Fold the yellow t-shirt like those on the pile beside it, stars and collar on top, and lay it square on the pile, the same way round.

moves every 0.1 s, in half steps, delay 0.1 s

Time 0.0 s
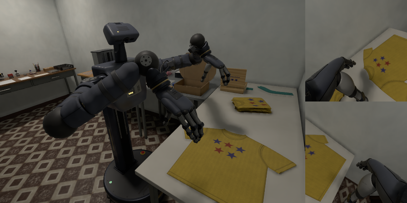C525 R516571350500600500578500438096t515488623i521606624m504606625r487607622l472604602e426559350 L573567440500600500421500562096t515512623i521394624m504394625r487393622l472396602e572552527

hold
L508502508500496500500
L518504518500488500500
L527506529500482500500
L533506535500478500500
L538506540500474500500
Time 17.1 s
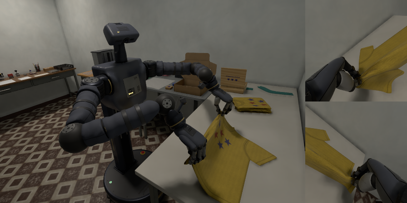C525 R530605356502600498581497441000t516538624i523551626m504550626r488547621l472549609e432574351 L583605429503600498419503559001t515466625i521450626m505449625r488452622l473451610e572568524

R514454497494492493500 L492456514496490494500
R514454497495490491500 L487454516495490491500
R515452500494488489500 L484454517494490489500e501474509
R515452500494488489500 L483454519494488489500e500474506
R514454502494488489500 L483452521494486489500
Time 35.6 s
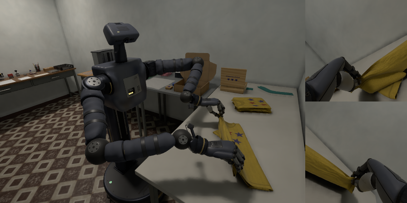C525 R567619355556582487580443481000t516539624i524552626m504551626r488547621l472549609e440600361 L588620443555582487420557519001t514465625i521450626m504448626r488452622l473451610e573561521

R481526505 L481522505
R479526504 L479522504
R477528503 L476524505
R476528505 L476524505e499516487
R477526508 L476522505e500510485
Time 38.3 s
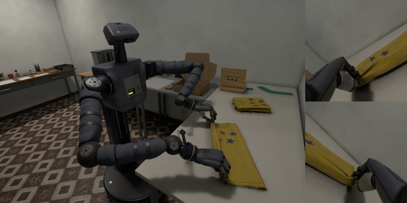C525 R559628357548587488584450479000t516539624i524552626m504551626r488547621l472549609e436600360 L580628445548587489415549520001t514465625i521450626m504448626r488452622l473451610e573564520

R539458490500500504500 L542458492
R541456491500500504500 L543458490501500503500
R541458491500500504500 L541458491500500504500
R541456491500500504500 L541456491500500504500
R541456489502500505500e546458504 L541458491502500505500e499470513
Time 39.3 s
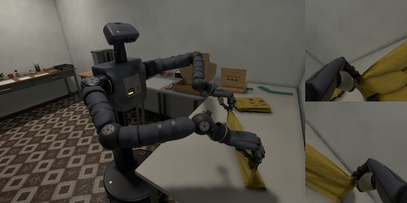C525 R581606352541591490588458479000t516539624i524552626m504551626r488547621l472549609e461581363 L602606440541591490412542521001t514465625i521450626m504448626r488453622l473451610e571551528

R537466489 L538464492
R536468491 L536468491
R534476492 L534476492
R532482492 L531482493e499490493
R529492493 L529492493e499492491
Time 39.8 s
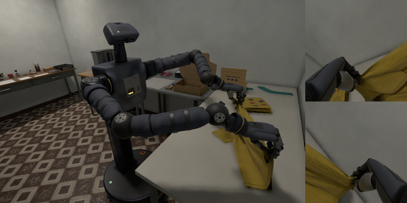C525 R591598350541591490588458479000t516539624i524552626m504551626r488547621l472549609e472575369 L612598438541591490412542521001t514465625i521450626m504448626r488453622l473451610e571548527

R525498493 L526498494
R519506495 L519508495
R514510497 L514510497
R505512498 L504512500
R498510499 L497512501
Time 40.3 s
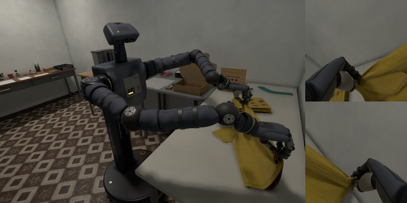C525 R596598348541591490588458479000t516539624i524552626m504551626r488547621l472549609e477574373 L617598436541591490412542521001t514465625i521450626m504448626r488453622l473451610e571549526

R488512502499500497500 L488514504499500497500
R483518504500500496500 L482516506
R476524505500500496500 L476522505500500496500
R474524506500500496500 L474524504500500496500
R472528506498500495500 L472528506499500493500
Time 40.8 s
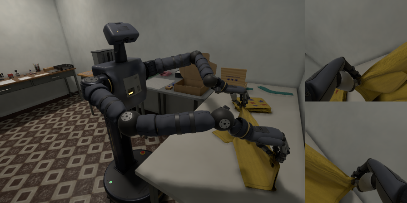C525 R592603349543589489587455479000t516539624i524552626m504551626r488547621l472549609e470580369 L613603437543590490413544521001t514465625i521450626m504448626r488453622l473451610e572552526

R469530507497500492500 L471528507497500492500
R469532507498500490500 L468532508498500490500e502510496
R469532507499500491500 L468532508498500490500e501510492
R469532507499498491500 L467534506499500491500e503518493
R468532508498498490500 L469534507499500493500e502526490
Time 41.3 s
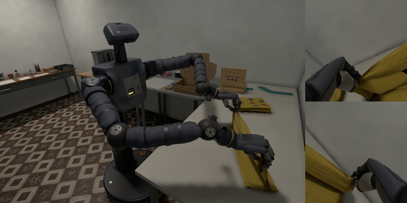C525 R585611351550586488583449480000t516539624i524552626m504551626r488547621l472549609e459590365 L606611439550586488417552520001t514465625i521450626m504448626r488453622l473451610e572556525

R469534507499500493500 L471532507499500493500e502520490
R471534507500500496500 L471532507498500495500
R474530506498500495500 L473532508500500496500
R474532506 L474532506500500496500
R474530506499500497500 L474528506
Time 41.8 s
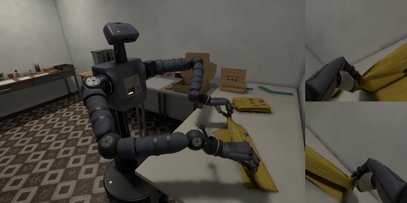C525 R577620353555582486580443481000t516539624i524552626m504551626r488547621l472549609e450600365 L598620441555583487420556520001t514465625i521450626m504448626r488453622l473451610e573562523

R476526505 L475526507
R474524504 L475524507
R474520504e476510496 L476522505
R475520507 L475520507
R476520505 L474518506e500508489
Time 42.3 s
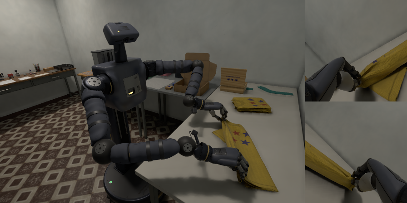C525 R570627354556582486580443481000t516539624i524552626m504551626r488547621l472549609e443604365 L592627443555582487420557519001t514465625i521450626m504448626r488452622l473451610e572566521

R476518505501500503500 L474518504501500503500e500506489
R476518505500500504500 L479516504e499508491
R479516504502500505500 L480516507500500504500
R482516506502500505500 L482516506500500504500
R485512505500500504500 L485514505502500505500
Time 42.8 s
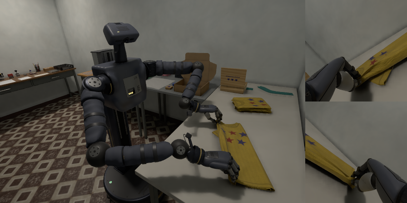C525 R564631356553584487581445480000t516539624i524552626m504551626r488547621l472549609e438606364 L585631444553584487419555520001t514465625i521450626m504448626r488452622l473451610e572569519

R488510504500500504500 L488510504502500505500
R490506502502500505500 L490506502500500504500
R493504501 L493504501500500504500
R497502501501500503500
hold
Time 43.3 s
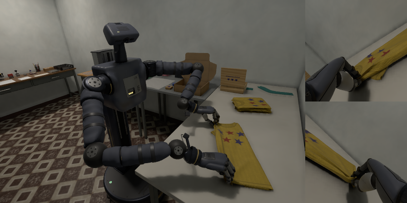C525 R562634357550586488583448480000t516539624i524552626m504551626r488547621l472549609e437606364 L583634445550586488417551520001t514465625i521450626m504448626r488452622l473451610e572569519

L500500500
hold
hold
R496500500 L497500501
R494500500 L492502503
R493502501499500502500 L488502504501500503500
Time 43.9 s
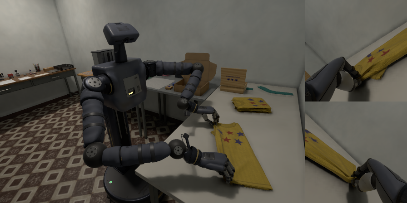C525 R561634357550586488583449479000t516539624i524552626m504551626r488547621l472549609e436606364 L582634445550586488417551520001t514465625i521450626m504448626r488452622l473451610e572570519

R493502501500500504500 L486502503
R493502501 L486502503
R491500501 L488502504
R490502502 L488502504
R493502501 L490502502
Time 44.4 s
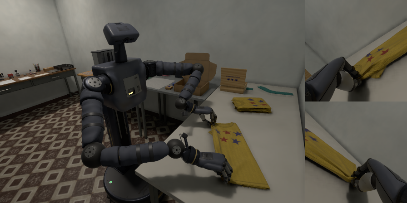C525 R559634357548587488584450479000t516539624i524552626m504551626r488547621l472549609e435606363 L579634446549587488416550520001t514465625i521450626m504448626r488452622l473451610e572571518

R495502502 L493502501
R497502501 L495502502e500494494
Le500492494
hold
hold
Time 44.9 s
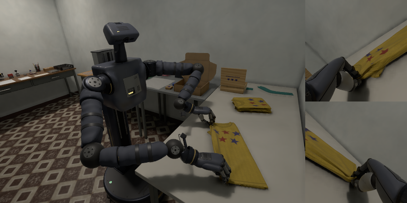C525 R558635357548587488584450479000t516539624i524552626m504551626r488547621l472549609e434606363 L577635446549587488416550521001t514465625i521450626m504448626r488452622l473451610e572570517

Rt503530486m501491495 Lt504467485i498519491
Rt501518492i497491496m500499497r499507502l499506501 L500500500t503478491i499507497m501502497r499493501l498494501
Rt500495499i498509500m500515500r499517502l498518502 Lt501500499i500489501m500490499r499481501l497480501
Rt499477501i499521501m500528502r499525501l499525501 Lt500518500i500475500m500478501r500473500l499473500
Rt500474501i499522499m501523500r500520500l501523499 Lt500523501i500475499m500481500r500480500l501477499
Ri498516499r501510499 Lt500519500m500486499r501491499
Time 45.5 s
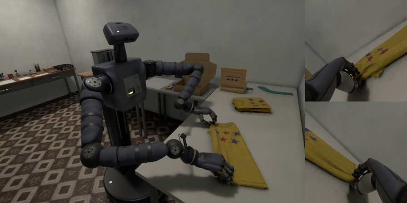C525 R558635357548587488584450479033t515524625i522570627m504574627r486570623l471573611e434606363 L578635446549586488416550520030t515474624i521428626m504430626r487428623l471426610e572570517

Ri499509498r501508499l502507498 Lt500514500i500494499m500492499r501494499l502494499
Rt500491500i499504500m500501500l501503499 L498504499501500503500t500512500m500496500
Rt500491500 Lt500513500
Rt500491500 Lt500513501
Rt499491501i500499500 Lt500513501
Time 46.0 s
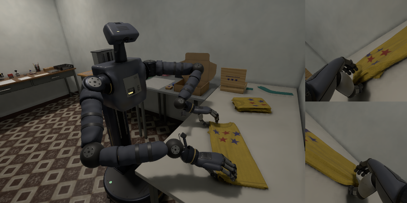C525 R558634357548587488584450479045t515518623i521578626m504578626r487578622l473580609e434605363 L578634446548587488416550520043t515480623i521422625m504422625r488422622l473420609e572570517

Rt499491501 Lt500513501
R498506499t499491501 Lt500513501
Rt499491501 Lt500513501
R498506499t500491501 L499506502t500513501
Lt500513501
R498506499 L497506501t500513501
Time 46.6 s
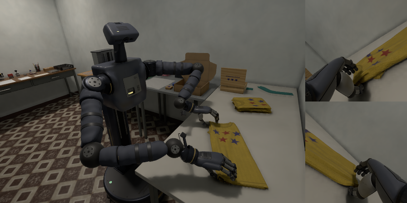C525 R558633357548587488584450479047t515516625i521578626m504578626r487578622l473580609e434605363 L578633446548587488416550520046t515483624i521422625m504422625r488422622l473420609e572570518

Rt499491500
R497506501 L497506501
R496504500t499492500 L496506500t500512500
R494504500 L493504501t500512500
R491502501500500500500t500494500 L490502502
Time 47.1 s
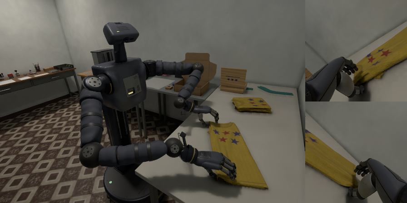C525 R558633358548587488584450479050t515513625i521578626m504578626r487578622l473580609e434605363 L577633446548587488416550520048t515486625i521422625m504422625r488422622l473420609e572570518

R491500501t500495500 L490500502
R487494501t500497500 L488496504
R484490502 L483492504t499507500
R483482504501500503500t500503500 L481484503t499503500
R482476506500500504500t500505500 L481476503501500503500t500496500
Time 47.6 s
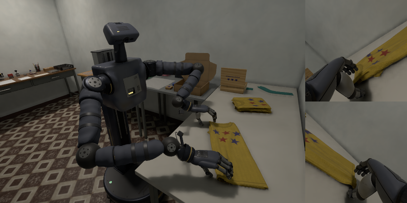C525 R554631358548587488585451479053t515510625i521578626m504578626r487578622l473580609e430604362 L573631447548587489415549520057t515495625i521422625m504422625r488422622l473420609e572569517

R481468505501500507500t500505500 L481468503501500507500t500491500
R482464506504500512500t500504500 L483464504504500512500t500491500
R488456504505500515500 L488456504504500517500
R492450503503498519500 L492450503503500519500e502462520
R495444502504498521500e512472488 L495444502505500519500e499456523
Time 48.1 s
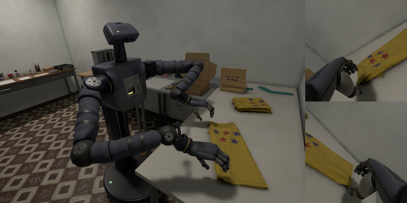C525 R550621359538592491590461478047t515516625i521578626m504578626r487578622l473580609e431596357 L569621448537592491410538522048t515485625i521422625m504422625r488422622l473420609e573563521

R498438499506500522500e531442483 L500438500506500522500e497456527
R504436500505500524500 L503436497505500524500e497458529
R508434497505502524500 L507436499505500524500
R511440500506500522500 L511438500504500521500
R512440496505500519500 L512442498505500519500
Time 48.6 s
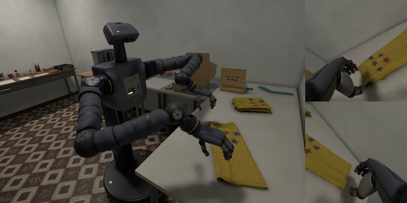C525 R550606359520598495595480477047t515516625i521578626m504578626r487578622l473580609e439584355 L569606448519598495405520523048t515485625i521422625m504422625r488422622l473420609e572554527

R512446498504500517500 L512448496505500515500
R512456498503500514500 L512456496504500512500
R510466498502500512500 L510466498502500512500
R507474499501500509500 L507474499502500510500
R503486499500500504500
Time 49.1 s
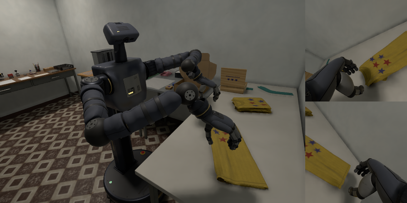C525 R552594359505600498597494477047t515516625i521578626m504578626r487578622l473580609e451573356 L572594447505600499403506523048t515485625i521422625m504422625r488422622l473420609e571548531

L500496500
L500500500500500500500
hold
L500500500
B500500497
B500500492
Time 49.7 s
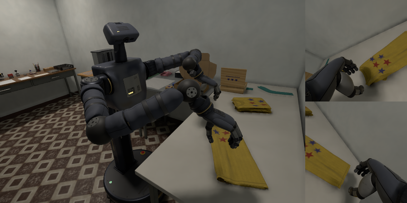C525 R552593359505600498597495477047t515516625i521578626m504578626r487578622l473580609e451573356 L572593447505600499403505523048t515485625i521422625m504422625r488422622l473420609e571548530

B500500485
B500500479
R499500497 L499500497 B500500473
B500500468
R498500499 B500500462
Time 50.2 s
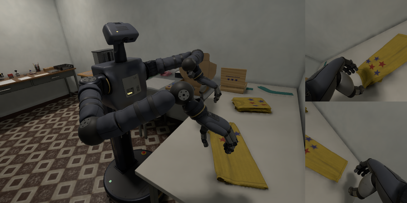C525 R543593351505600498595495470047t515516625i521578626m504578626r487578622l473580609e440573356 L569593438505600499405505530048t515485625i521422625m504422625r488422622l473420609e574548519

R498500499 B500500457
B500500451
R498500499 L498498499 B500500447
B500500442
B500500438
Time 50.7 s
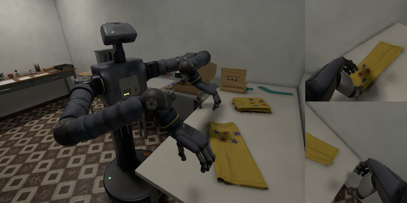C525 R518593335504600497588495454047t515516625i521578626m504578626r487578622l473580609e416573358 L558593416504600498412505546048t515485625i521422625m504422625r488422622l473420609e578548494

R498498499 L498500499 B500500434
B500500430
B500500426
B500500423
B500500421
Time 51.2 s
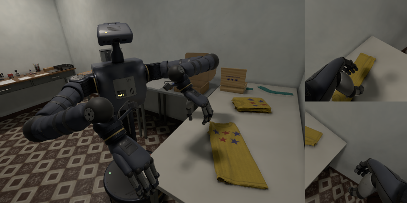C525 R481593322504600496576495435047t515516625i521578626m504578626r487578622l473580609e390573366 L539593392504600497424505565048t515485625i521422625m504422625r488422622l473420609e576548466

R499500502 B500500418
B500500416
R497500501 B500500414
B500500414
B500500413
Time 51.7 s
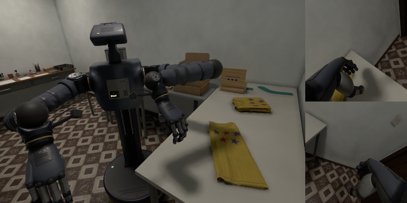C525 R423593318502600495550495413047t515516625i521578626m504578626r487578622l473580609e349573393 L501593365503600496450505587048t515485625i521422625m504422625r488422622l473420609e559548418

B500500412
B500500412
B500500413
B500500414
B500500415
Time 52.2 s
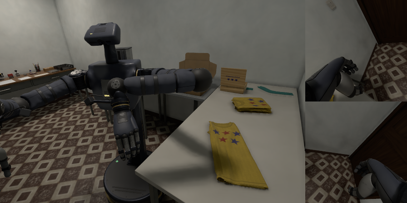C525 R371593333501600495519495402047t515516625i521578626m504578626r487578622l473580609e324573427 L459593352501600495481505598048t515485625i521422625m504422625r488422622l473420609e531548384

B500500417
B500500420
B500500422
B500500425
B500500429
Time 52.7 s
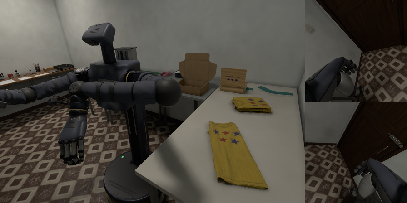C525 R332593357499600495492495400047t515516625i521578626m504578626r487578622l473580609e313573457 L422593352500600495508505600048t515485625i521422625m504422625r488422622l473420609e504548366

B500500433
R503500499 B500500436
B500500440
B500500445
B500500451
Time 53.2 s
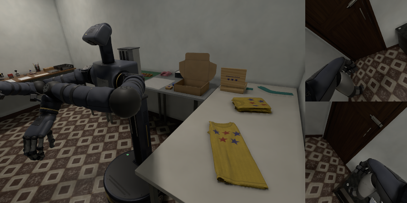C525 R303593388498600495468495405047t515516625i521578626m504578626r487578622l473580609e310573489 L390593361499600495532505595048t515485625i521422625m504422625r488422622l473420609e473548354

B500500456
R501498498 L503500499 B500500461
B500500466
B500500471
R503500499 B500500477
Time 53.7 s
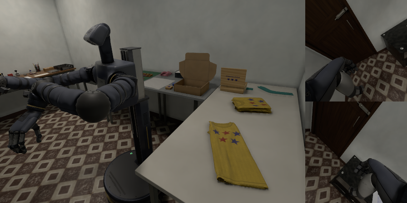C525 R288593413497600495452495412047t515516625i521578626m504578626r487578622l473580609e313573513 L369593371498600495548505588048t515485625i521422625m504422625r488422622l473420609e449548351

B500500484
R503500497 L503500499 B500500490
hold
B495500499
B484500500
